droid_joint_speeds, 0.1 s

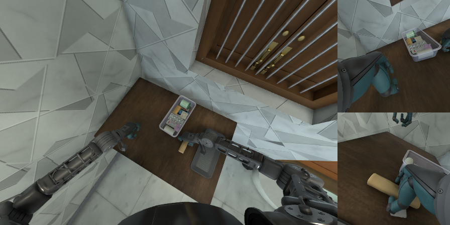R joints 5 50 -56 106 55 -33 -16, 299 -130 766, -16 10 -98, 55 83 -1, 29, tips 16 16 108, 16 76 108, 6 43 74, -10 40 66. L joints 3 60 -42 123 35 -41 32, 379 182 886, -9 -17 -98, -90 44 0, 8, tips 17 -30 106, 18 -64 108, 7 -44 74, -10 -40 66. Torso joints 467. Base. Head -6 69. Camera 216 -6 1605, 36 -4 -93, -10 -99 0

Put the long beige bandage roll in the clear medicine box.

[0.00, -0.02, -0.01, -0.03, 0.00, 0.01, -0.02, 0.86, -0.002, 0.015, 0.000, 0.000, 0.000, 0.000, 0.000, 0.000, 0.000, 0.000, 0.000, 0.000, 0.00, 0.00, 0.00, 0.00, 0.00, 0.00, 0.00, 0.91, 0.000, 0.000, 0.000, 0.000, 0.000, 0.000, 0.000, 0.000, 0.000, 0.000, 0.000, 0.000, 0.000, 0.000, 0.000, 0.00, 0.00, 0.00]
